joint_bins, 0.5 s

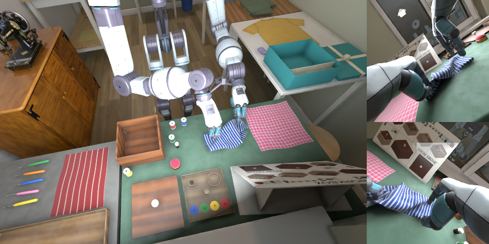R joints 36 8 -52 110 -10 -90 49, 555 128 69, 1 0 -100, 100 4 1, 26, tips 21 26 153, 22 90 155, 9 54 93. L joints -10 19 3 123 11 -27 7, 507 282 36, 49 -3 -87, -87 7 -49, 0, tips 22 -50 152, 25 -69 153, 9 -56 78. Torso joints 506. Base. Camera 939 -33 745, -56 5 -83, 18 98 -7

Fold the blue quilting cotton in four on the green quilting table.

125 129 127 125 126 133 130 57 128 128 128 128 128 128 128 128 128 128 128 128 128 128 128 128 0 128 128 128 128 128 128 128 128 128 128 128 128 128
